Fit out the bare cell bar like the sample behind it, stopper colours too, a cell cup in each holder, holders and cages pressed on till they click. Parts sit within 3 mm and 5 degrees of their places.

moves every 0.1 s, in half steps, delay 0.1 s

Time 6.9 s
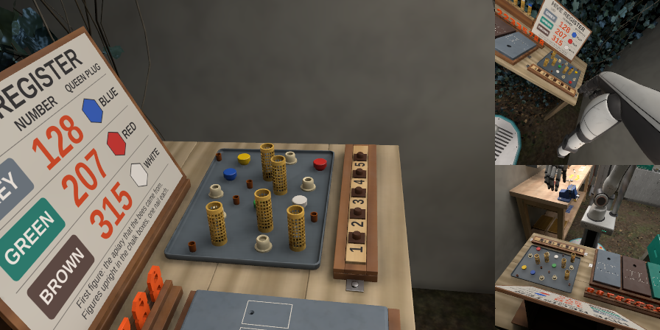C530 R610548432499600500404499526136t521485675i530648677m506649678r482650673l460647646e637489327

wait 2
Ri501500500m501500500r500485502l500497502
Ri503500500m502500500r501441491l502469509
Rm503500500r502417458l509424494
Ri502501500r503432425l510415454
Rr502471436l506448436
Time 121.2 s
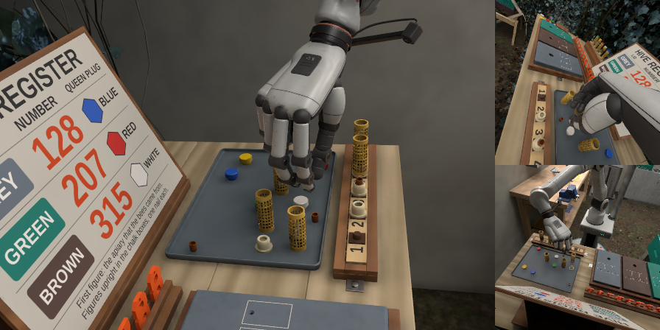C530 R516600415495600493434491425017t521548677i534586678m509586677r486557594l469555584e608506382

hold
R502498500
hold
R502500500
R502512498
R502526498502500500500
R502542498
R502552498
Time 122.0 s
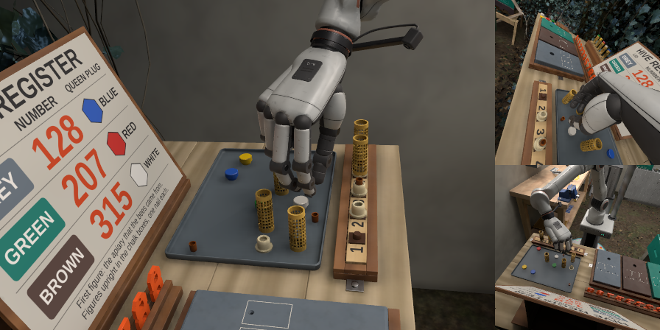C530 R516603415495600493434492425017t521548677i534586678m509586677r486557594l469555584e607507382

R504552497
R504542497
R502530500
R502518500
R502508500
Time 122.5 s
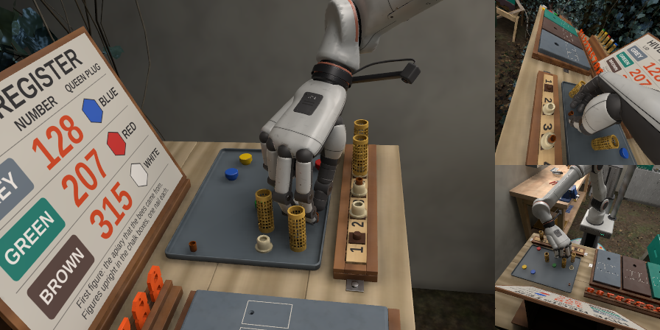C530 R516615415495600493434492425017t521548677i534586678m509586677r486557594l469555584e604509385

hold
Rt500503500i500497500m500498500
Rt500505500i500495500m500496500
Rt500505500i500494500m500496500
Rt500505500i499494500m500496500
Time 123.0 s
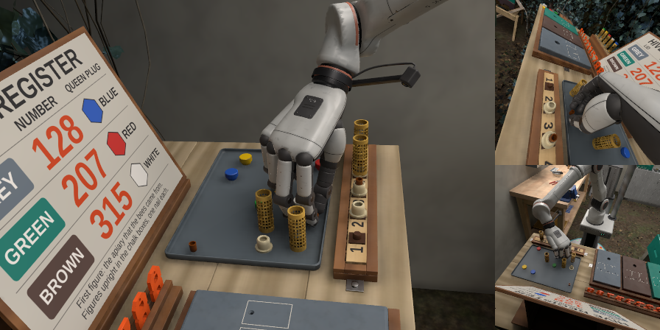C530 R516616415495600494434492425010t522551677i534582678m509583678r486557594l469555584e604509385

Rt500505500i499494500m500496500
Rt500500499i500499499m500496500
Ri500500499m500496500
Rt500500499m500496500
Rm500499500
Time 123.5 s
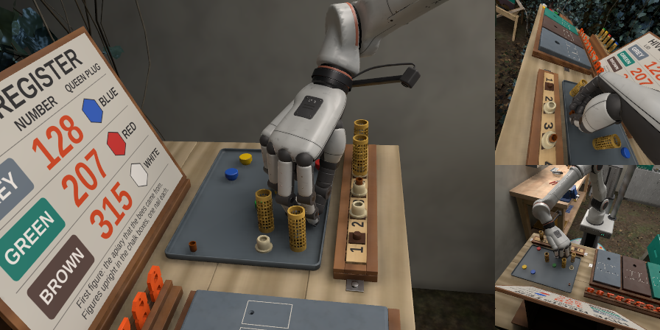C530 R516616415495600494434492425005t521552676i534580678m509577678r486557594l469555584e604509385

Rt500503499i499497499r500500498l501501499
Rr500500496l501501497
Rr500500496l501501496
Rr500500496l500500496
Rt501502500r500501497l500501497
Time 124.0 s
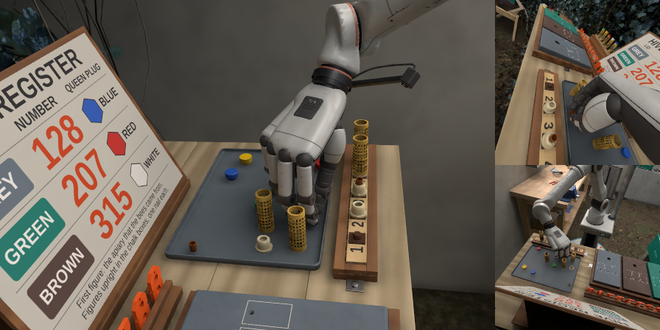C530 R516617415495600493434492425003t521553676i534579678m509576678r486557590l470556581e604509385

Rr500501497
R502498498
R504484499500502500500
R506470499500506500500
R510458499500518500500
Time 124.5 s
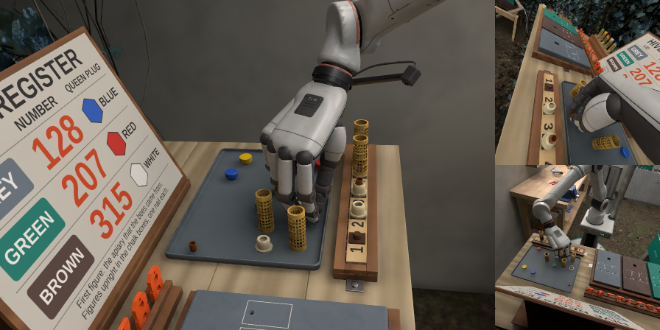C530 R516615415495600494433492426004t521553676i534579678m509576678r486558587l470557578e605509385

R516456496500528500500
R518466495500534500500
R518476495500536500500
R518484495500536500500
R518486495500536500500
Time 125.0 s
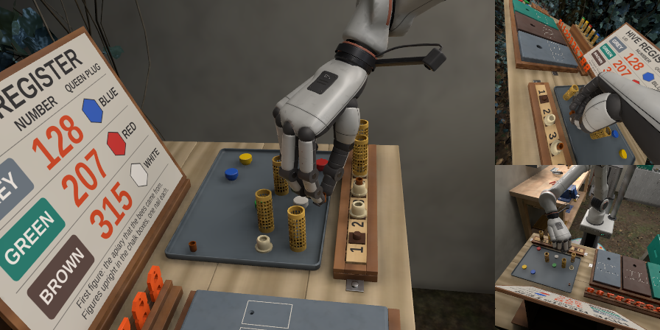C530 R520606414494600495415492448004t521553676i534579678m509576678r486558587l470557578e615502376

R517488493502536502500
R517490493502536502500
R517490493502536500500
R518492495502536500500
R518492495502536500500
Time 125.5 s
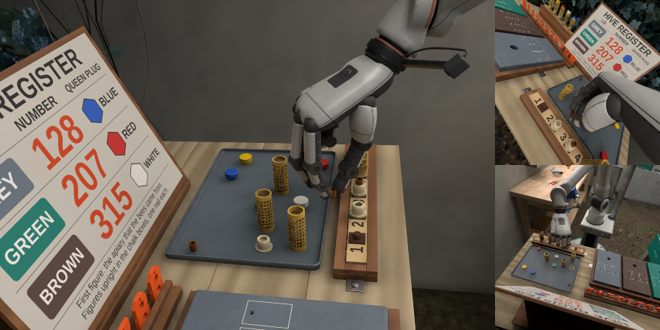C530 R524604413493600497402492481003t521553676i534579678m509576678r486558587l470557578e626497365

R518492495502536500500
R515492494502536500500
R515494494502536500500
R517496493502536500500
R518496495502534500500
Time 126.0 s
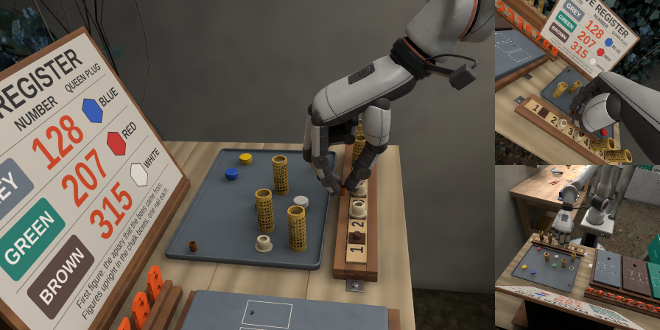C530 R528603412492600500402493516003t521553676i534579678m509576678r486558587l470557578e636496354

R514496496502532500500
R512496496502530500500
R511496494502528500500
R512496496502526498500
R512498496500526498500
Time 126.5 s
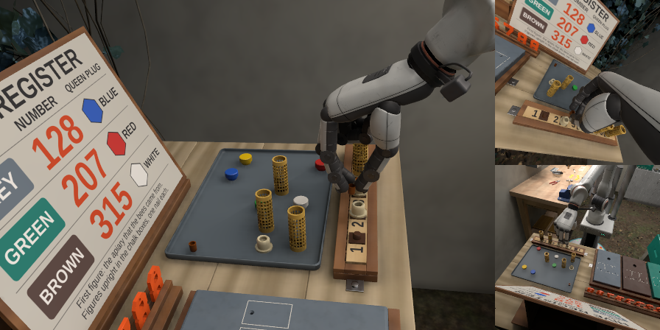C530 R532602411493600502410492544003t521553676i534579678m509576678r486558587l470557578e645496348

R512500496500524498500
R512502496500524500500
R510502497502524500500
R506508499502520498500
R504518499500512498500
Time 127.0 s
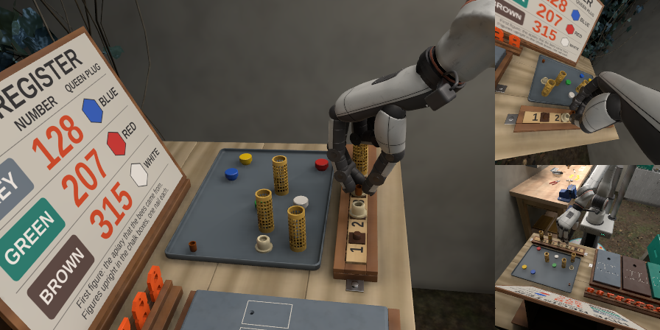C530 R535603410493600504423492563003t521553676i534579678m509576678r486558587l470557578e649496347

R502516500
R502508500
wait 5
R500498502
hold
hold
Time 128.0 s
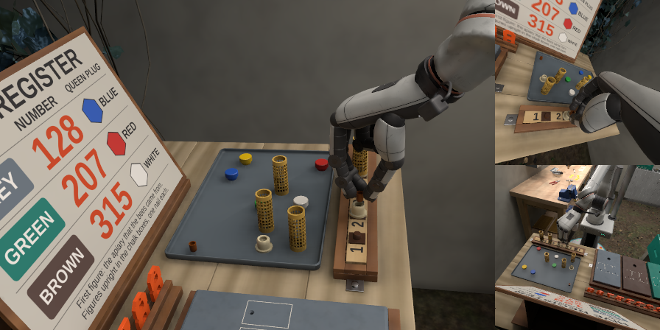C530 R535605410494600504425493566003t521553676i534579678m509576678r486558587l470557578e648496348

R498506500500502500500
R498510498502502500500
R498510498
R500508500
hold
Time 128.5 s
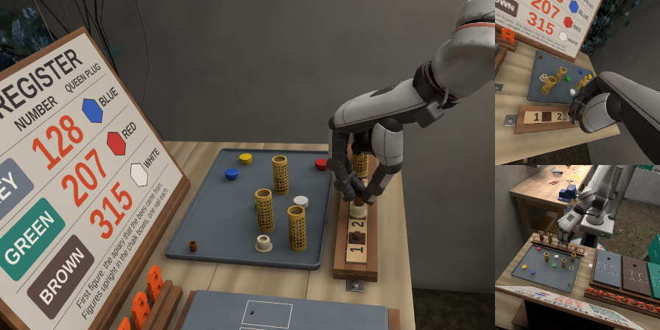C530 R535607410495600505426493567003t521553676i534579678m509576678r486558587l470557578e647496348

hold
hold
Rt501501500i500499500
Rt499500500i500499500
Rt500499500i500501500m500501500
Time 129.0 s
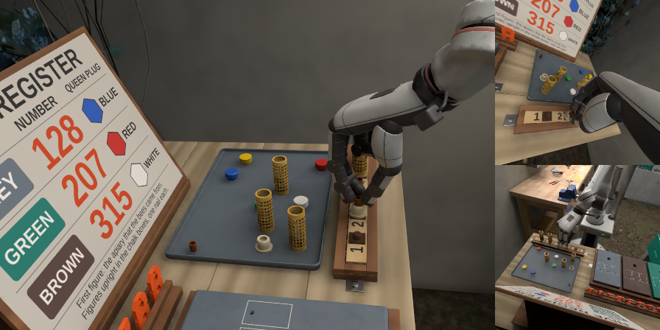C530 R535608411495600505426493567004t521553676i534580678m509576678r486558587l470557578e646496349

Rt500498500i500502500m500502500
Rt501497500i500503500m500503500
Rt500497500i500503500m500504500
Rt501497500i500504500m500507500r500500503l500500502
Rr500498504
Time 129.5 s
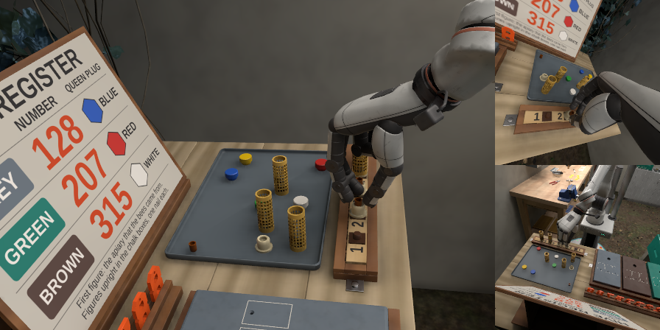C530 R535608411495600505426493567010t521550676i534583678m509580678r486558587l470557578e646496349

Rr500498504l500500502
Rt500499500r500500503l500500502
Rr500500502l500500502
Rr500501502l500500502
hold
Rl501499501
Rl501499501
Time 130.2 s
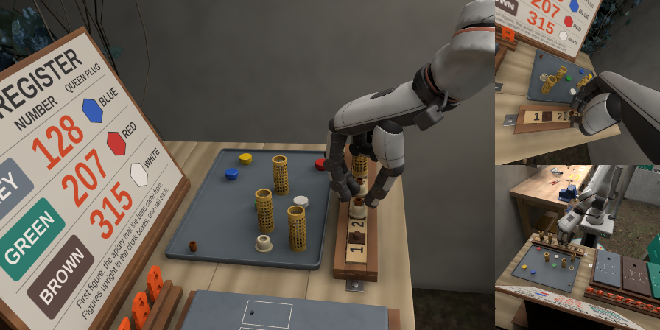C530 R535608411495600505426493567017t521547676i534585678m509585678r486557593l469557583e646496349

R500490500r499500501
R500476500l500499501
R486460500500496500500
R464446503500490500500
R440446503498484498500t500494500i500506500m500506500
R418458504497476496500
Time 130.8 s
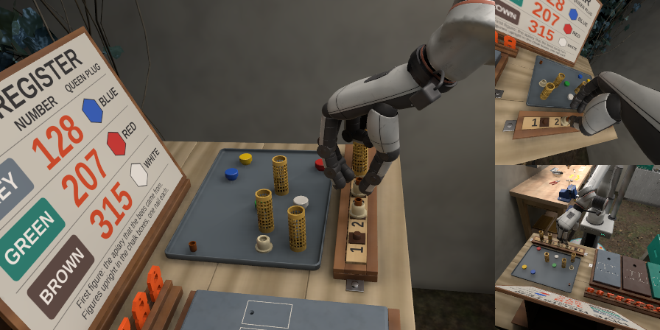C530 R531600411494600505423493564017t521547676i534585678m509585678r486557594l469555584e647496348

R404472504497472496500i500504500
R396480505498472498500
R402490505498474500500
R417502502496478501500
R442512503498484502500
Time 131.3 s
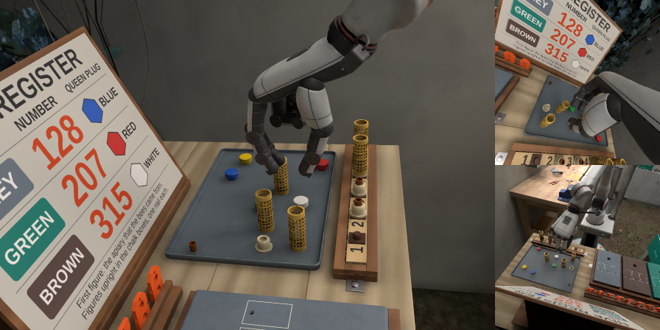C530 R506592411498600502410497544028t521542676i534591678m509591678r486557594l469555584e627496358

R474522502
R496520501499498504500
hold
hold
hold
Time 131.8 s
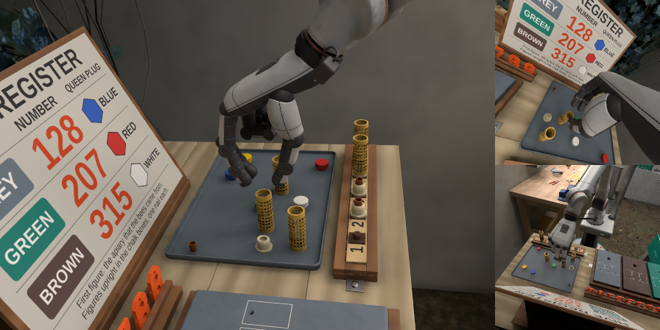C530 R498596411498600500407498537028t521542676i534591678m509591678r486557594l469555584e619498362

hold
hold
R502510500
R502524500
R502538498
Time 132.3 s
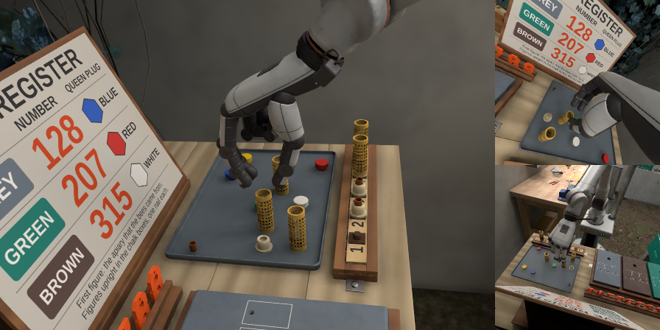C530 R498598411497600500407497537028t521542676i534591678m509591678r486557594l469555584e619498362

R502544498
R502540500
R502534500
R502524500
R502516500
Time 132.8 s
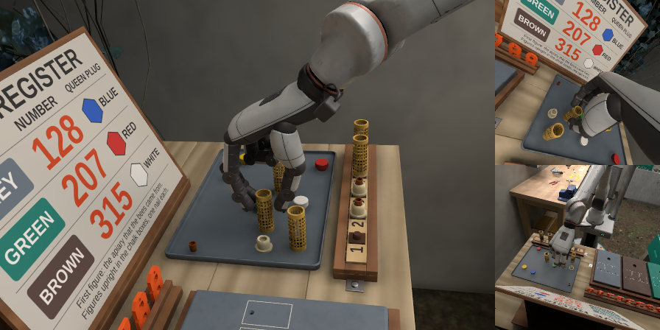C530 R498608411497600500407497537028t521542676i534591678m509591678r486557594l469555584e616499364

R502506500
hold
hold
Rt500502500i500497500m500498500
Rt500504500i500495500m500495500
Rt500504500i500494500
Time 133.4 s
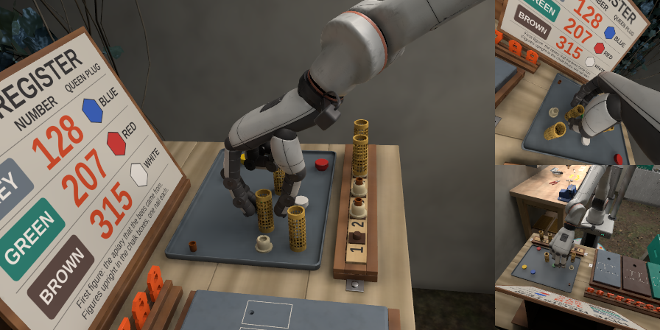C530 R498610411497600500407497537026t521543676i534589678m509590678r486557594l469555584e615500364

Rt500504500i500494500m500495500
Rt500503500i500494500m500495500
Rt500499500i500499499m500495500
Rt501510497i499495498m500496498r500500498l501500499
Rt502523492i498490496m499492495r500500496l501501496
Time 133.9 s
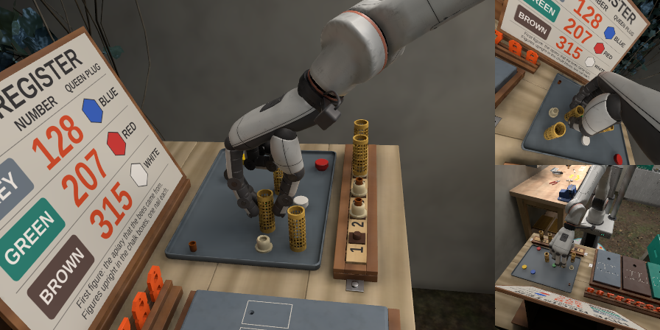C530 R498610411497600500407497537018t521544677i534583678m509584678r486557594l469555584e615500364

Rt503528491i497488496m499491495r500500496
Rt502525492i497487496m499490495r500500496l501501496
Rt503525492m500489495r500500496l501501497
Ri497485495r500501496l501501497
Rt502525491r500501496l500501497
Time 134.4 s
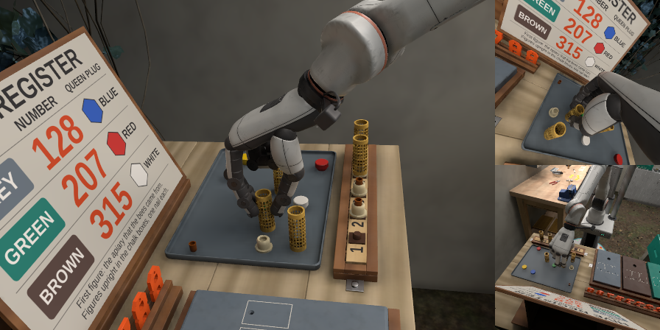C530 R498610411497600500407497537014t521548676i534583678m509584677r486557588l470557578e615500364

R502496500t502526491m499488495r500501496l500501497
R502486502t503527490i497485494r500501496l500501497
R507470503500502500500t503528490r500501496l500501497
R521454507500506500500i497484494m500488494r500501497
R538446510500512500500
